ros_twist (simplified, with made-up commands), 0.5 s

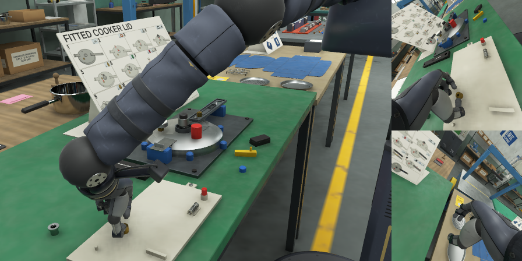R 419 -436 312, 0 0 -100, 100 0 0, 40, tips 15 19 124, 24 75 125, 6 74 125, -10 40 66, -21 39 60. L 296 635 22, 0 0 -100, -56 83 0, 14, tips 17 -27 107, 18 -67 108, 6 -44 74, -10 -40 66, -22 -39 60. Camera -139 1004 457, 53 -75 -39, -82 -58 -1

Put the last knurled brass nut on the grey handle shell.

right_twist: {linear: {x: 0.000, y: 0.000, z: 0.000}, angular: {x: 0.00, y: 0.00, z: 0.00}}
right_gripper: {position: 0.041}
right_thumb: {thumb_x: 0.000, thumb_y: 0.000, thumb_z: 0.000}
right_index: {index_x: 0.000, index_y: 0.000, index_z: 0.000}
right_middle: {middle_x: 0.000, middle_y: 0.000, middle_z: 0.000}
right_ring: {ring_x: 0.000, ring_y: 0.000, ring_z: 0.000}
right_little: {little_x: 0.000, little_y: 0.000, little_z: 0.000}
left_twist: {linear: {x: 0.000, y: 0.000, z: -0.020}, angular: {x: 0.00, y: 0.00, z: 0.00}}
left_gripper: {position: 0.014}
left_thumb: {thumb_x: 0.000, thumb_y: 0.000, thumb_z: 0.000}
left_index: {index_x: 0.000, index_y: 0.000, index_z: 0.000}
left_middle: {middle_x: 0.000, middle_y: 0.000, middle_z: 0.000}
left_ring: {ring_x: 0.000, ring_y: 0.000, ring_z: 0.000}
left_little: {little_x: 0.000, little_y: 0.000, little_z: 0.000}
